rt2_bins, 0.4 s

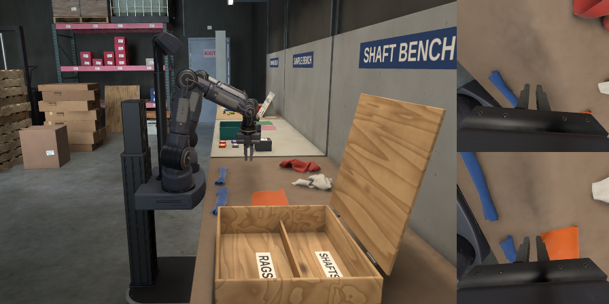R 394 -115 952, 0 0 -100, 99 -17 0, 13. L 416 156 952, -4 -7 -100, 83 -56 0, 13. Base. Camera 287 -1751 1374, 1 97 -23, 100 -1 -1

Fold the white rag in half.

0 124 127 131 147 123 119 157 163 99 123 132 126 121 194 128 128 128
